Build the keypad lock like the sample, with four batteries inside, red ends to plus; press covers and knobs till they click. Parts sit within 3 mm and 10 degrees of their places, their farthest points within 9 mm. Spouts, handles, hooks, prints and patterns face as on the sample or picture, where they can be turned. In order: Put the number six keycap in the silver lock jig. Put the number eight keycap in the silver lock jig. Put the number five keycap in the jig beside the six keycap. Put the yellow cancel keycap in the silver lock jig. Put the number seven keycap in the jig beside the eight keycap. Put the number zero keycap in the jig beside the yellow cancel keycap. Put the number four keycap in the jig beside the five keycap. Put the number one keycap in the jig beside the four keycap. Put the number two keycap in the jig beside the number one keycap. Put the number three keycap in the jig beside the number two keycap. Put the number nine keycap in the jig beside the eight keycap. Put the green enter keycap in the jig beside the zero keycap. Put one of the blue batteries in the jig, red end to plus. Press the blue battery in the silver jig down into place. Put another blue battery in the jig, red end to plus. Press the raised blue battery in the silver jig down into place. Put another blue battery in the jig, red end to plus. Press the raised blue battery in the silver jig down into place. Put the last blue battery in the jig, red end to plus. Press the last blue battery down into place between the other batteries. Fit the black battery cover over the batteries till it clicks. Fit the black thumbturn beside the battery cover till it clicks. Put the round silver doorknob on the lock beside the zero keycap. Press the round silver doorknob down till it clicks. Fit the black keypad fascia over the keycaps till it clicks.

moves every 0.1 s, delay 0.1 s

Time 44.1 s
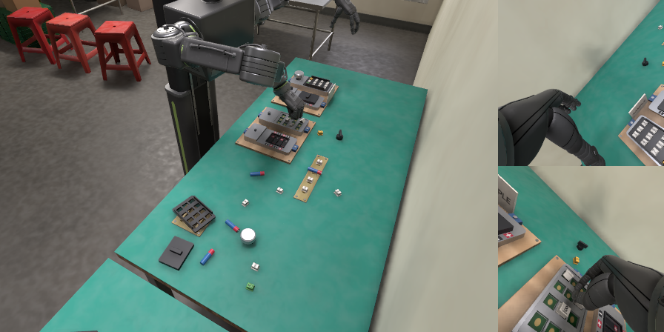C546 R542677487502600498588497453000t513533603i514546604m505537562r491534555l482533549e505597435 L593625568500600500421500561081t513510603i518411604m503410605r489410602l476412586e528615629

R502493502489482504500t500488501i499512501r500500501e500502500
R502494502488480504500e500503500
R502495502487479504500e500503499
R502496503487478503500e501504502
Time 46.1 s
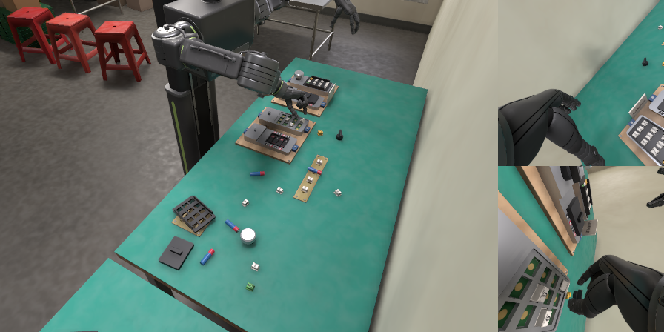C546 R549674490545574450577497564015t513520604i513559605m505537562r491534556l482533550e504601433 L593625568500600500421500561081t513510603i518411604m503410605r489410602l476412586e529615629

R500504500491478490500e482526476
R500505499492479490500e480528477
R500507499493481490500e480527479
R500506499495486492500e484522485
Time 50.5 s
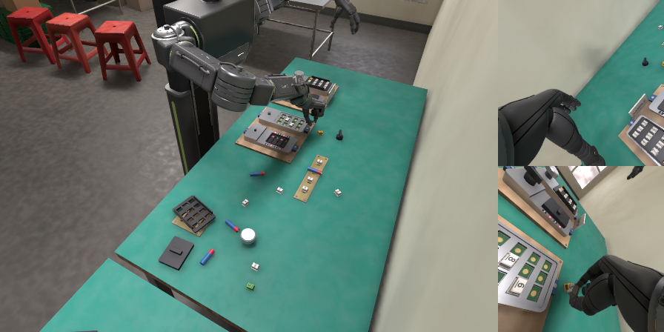C546 R558674475514598487577497564007t513525604i513552605m506538552r492535547l482535543e488600415 L593625568500600500421500561081t513510603i518411604m503410605r489410602l476412586e528615629

R510501482520511513500
R510502482520511513500
R509504482521510512500
R508506483521510512500
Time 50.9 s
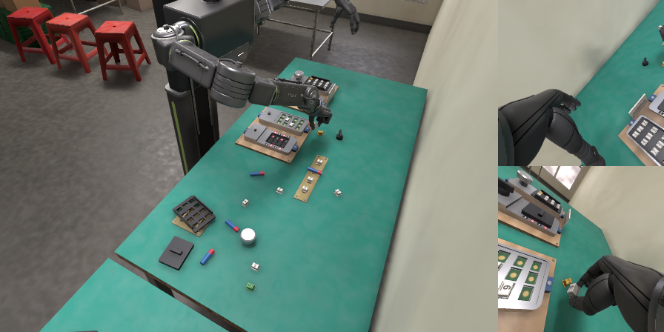C546 R561675471499600508584497554007t513525604i513552605m506538552r492536547l482535543e487601414 L593625568500600500421500561081t513510603i518411604m503410605r489410602l476412586e528615629

R507508484522510511500
R506510485522510511500
R505512487522510510500
R504514488522510510500
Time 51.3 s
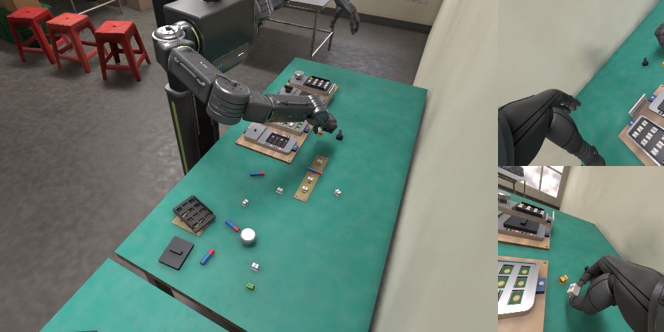C546 R564677466489594531590496544007t513525604i513552605m506538552r492536547l482535543e484614413 L593625568500600500421500561081t513510603i518411604m503410605r489410602l476412586e528615629

R503516489522510509500
R502518490523510508500
R501520492520509506500
R501522494514507504500
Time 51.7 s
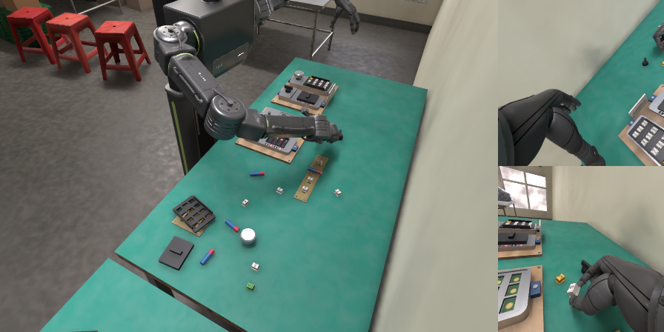C546 R565682464484583554594496533007t513525604i513552605m506538552r492536547l482535543e481627415 L593625568500600500421500561081t513510603i518411604m503410605r489410602l476412586e528615629

R500520496508504502500
hold
R499506499
hold
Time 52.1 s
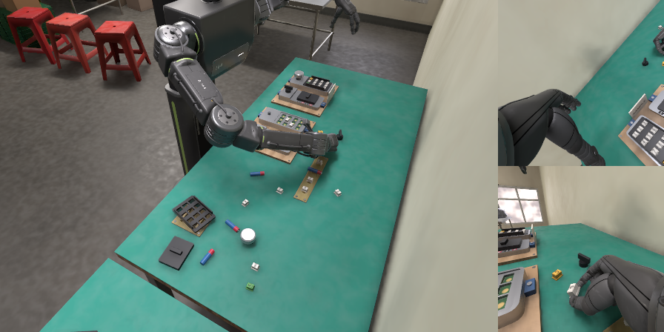C546 R565687463485576563596496528007t513525604i513552605m506538552r492536547l482535543e481633417 L594625568500600500421500561081t513510603i518411604m503410605r489410602l476412586e528615629

hold
hold
R499501500503500501500
R499502499505500502500
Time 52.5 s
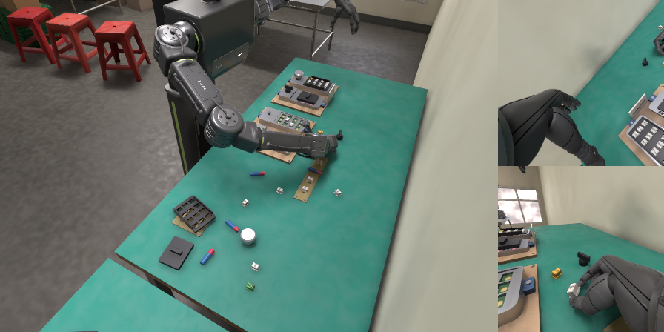C546 R565688463485576563596496528007t513525604i513552605m506538552r492536547l482535543e481633417 L593625568500600500421500561081t513510603i518411604m503410605r489410602l476412586e528615629

hold
R498501500503500501500
hold
hold
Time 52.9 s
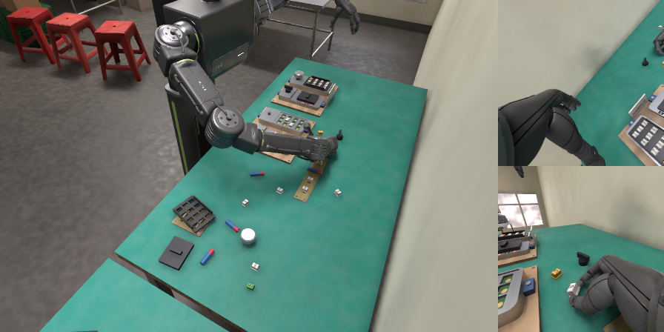C546 R565688462484573566596496528007t514525604i513553605m506538552r492536547l482535543e481634418 L593625568500600500421500561081t513510603i518411604m503410605r489410602l476412586e528615629

hold
hold
R499501500
Re498509504
Re495517507
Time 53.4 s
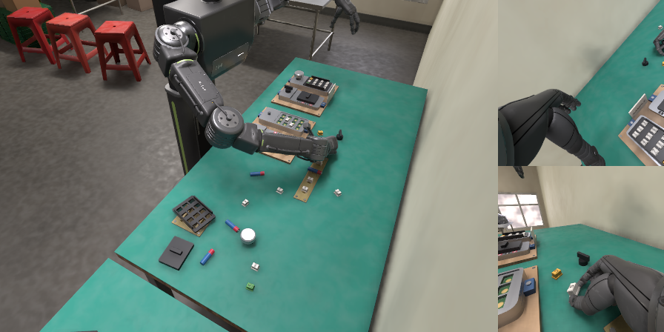C546 R565688462483573566596496528007t514526604i513553605m506538552r492536547l482535543e481635418 L593625568500600500421500561081t513510603i518411604m503410605r489410602l476412586e528615629

Rt500505499i501494499e494520508
R499500500t500501500i500499500
Rt500499500i500501500e497511505
Rt499498500i500501500
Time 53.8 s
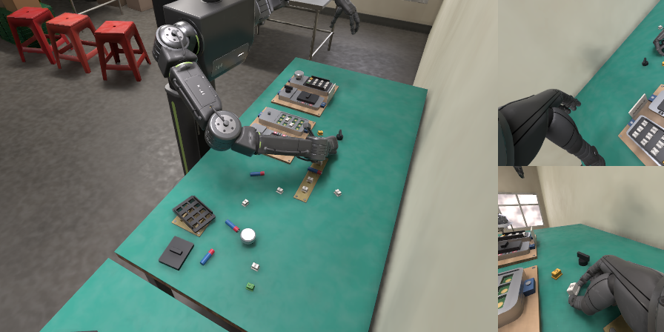C546 R566688463483573566596496528008t515525604i513554606m506538552r492536547l482535543e479640420 L593625568500600500421500561081t513510603i518411604m503410605r489410602l476412586e528615629

Rt499498500i500502500
Rt499497500i500503500
Rt499496500
Rt499496500
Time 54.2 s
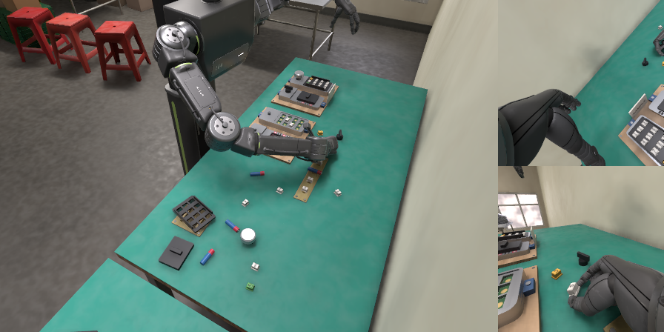C546 R566688463484573566596496528011t515523604i513556605m506538552r492536547l482535543e479641421 L593625568500600500421500561081t513510603i518411604m503410605r489410602l476412586e528615629

Rt499496500i500502499
hold
Ri500501500
R498499500i500499501
R498497500499501500500t498498501
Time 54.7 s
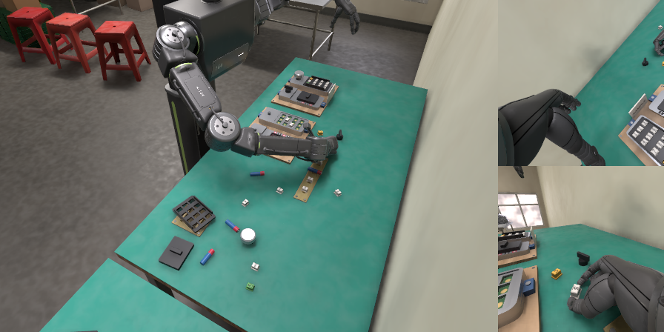C546 R566688463484573566596496528014t515521603i513558605m506538552r492536547l482535543e479641421 L593625568500600500421500561081t513510603i518411604m503410605r489410602l476412586e528615629

R498493500498505499500t498498501i500499500
R498491500495510499500
R498491500493515499500t500501500i500501500m500499502r500500501l500500501
R497493501491519499500m500499505r500497503l501498503
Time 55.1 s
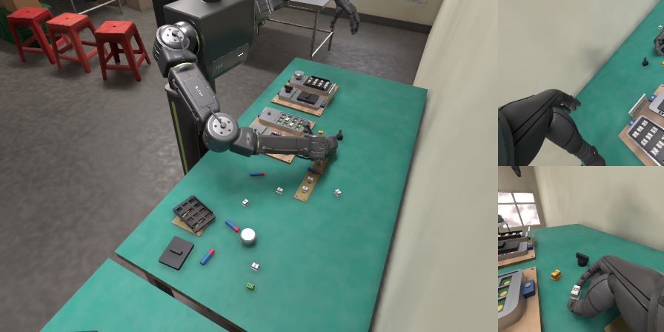C546 R566687462488575565598497522016t513519604i513557605m506538552r492536547l482535543e476638417 L594625568500600500421500561081t513510603i518411604m503410605r489410602l476412586e528615629

R497495501490521499500t500501500r500498505l500499503
R496495502490522499500m500500505r500499503l501498503
R495495503490522500500m500500505r500500502l500499504
R495495503490522501500r500501503
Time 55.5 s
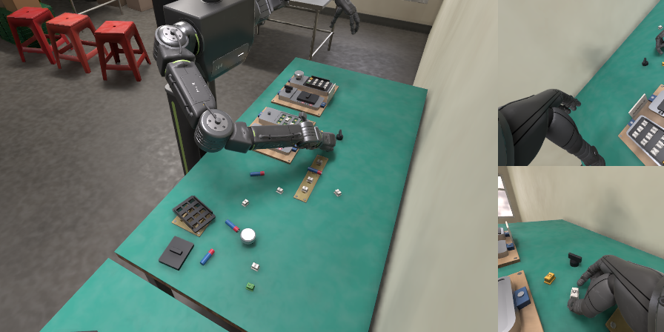C546 R565686462502583556600498500015t513520604i513558605m506537559r492534551l482533546e474629411 L593625568500600500421500561081t513510603i518411604m503410605r489410602l476412586e528615629

R497495503490522501500m499500503
R499495502490523501500i499501500r500500503l500500501
R500495501490524501500m500500501
R500495500490524502500l501500501e506514510
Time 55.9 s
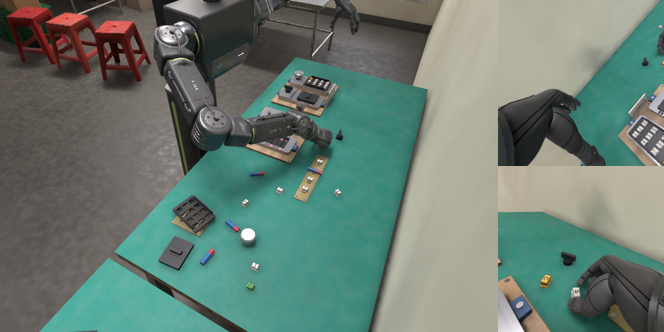C546 R565685463512588545597499477015t513520604i513559605m505537562r492534555l482533549e473632412 L593625568500600500421500561081t513510603i518411604m503410605r489410602l476412586e528615629

R500495500490524503500
R500495501490524504500
R499496501490523505500e520504515
R499496502490523506500e524498516
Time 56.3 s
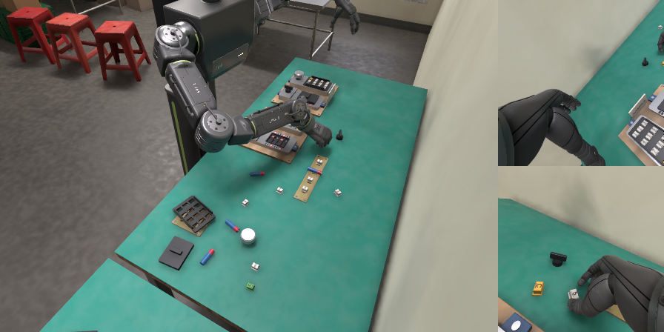C546 R565684463518593532588499453015t513520604i512559605m505537562r492534555l483533550e476635415 L593625568500600500421500561081t513510603i518411604m503410605r489410602l476412586e529615629

R499497502491523507500e527494517
R499497502492523507500e531488518
R499497504492522508500e539471518
R499497504493522508500e548446520
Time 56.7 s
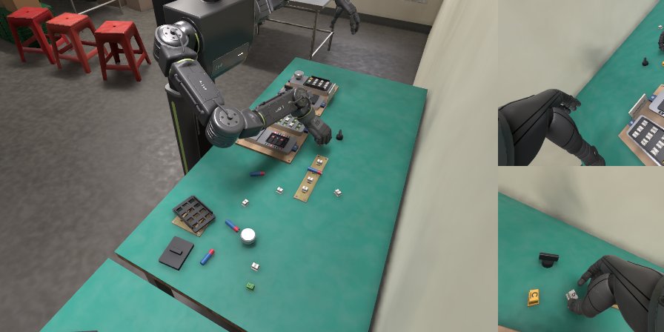C546 R565683463518596520576499435015t513520604i512559605m505537562r492534555l483533550e483634419 L593625568500600500421500561081t513510603i518411604m503410605r489410602l476412586e528615629

R499496502493523509500e552430526
R499496499493523509500e549428533
R499496497493524510500e542438539
R499496498494524510500e536449544
